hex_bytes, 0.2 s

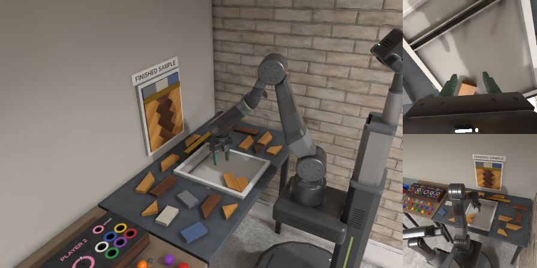R 59 873 1271, 0 100 0, 82 -1 58, 60. Base. Camera 946, -2 49 87, 100 5 0

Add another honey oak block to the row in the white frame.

AA78B78047D780845974E800800800
